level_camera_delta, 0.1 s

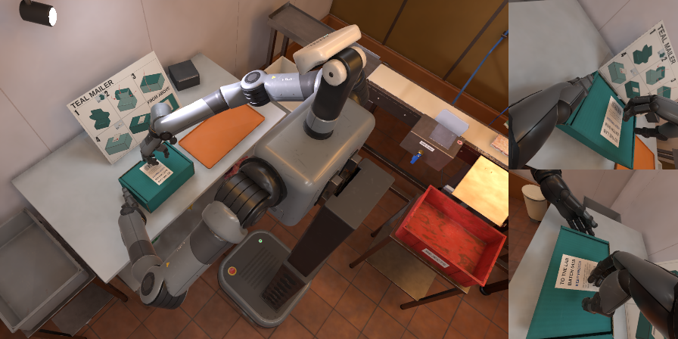R -269 1165 695, 26 96 7, -87 27 -42, 31, tips 17 22 124, 25 67 125, 6 71 125, -15 69 121. L -300 1180 562, 44 20 87, 77 -59 -25, 28, tips 58 -103 74, 33 -142 97, 6 -153 101, -22 -144 97. Base. Camera 2156, 8 87 49, 100 -9 0

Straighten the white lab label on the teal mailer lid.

R500500500500500500494t500506499i500498499m500498499r500499500 L500500500500500500499t500500500i500500500m500501501r500500500 B500500500
